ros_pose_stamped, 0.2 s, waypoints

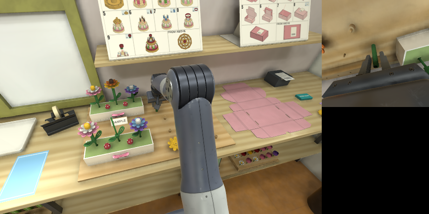R 678 -6 67, 39 0 -92, 0 100 0, 27. Base. Head -14 41. Camera 23 133 634, 73 -18 -66, -24 -97 0
pose: {position: {x: 0.6780, y: -0.0064, z: 0.0670}, orientation: {x: -0.001, y: 0.980, z: -0.001, w: 0.200}}
gripper: {position: 0.0270}
base: {forward: 0.0000, left: 0.0000, turn_left: 0.000}
head: {pan: -0.247, tilt: 0.719}

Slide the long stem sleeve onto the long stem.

pose: {position: {x: 0.6780, y: -0.0062, z: 0.0675}, orientation: {x: -0.003, y: 0.980, z: -0.001, w: 0.200}}
base: {forward: -0.0001, left: 0.0002, turn_left: 0.000}
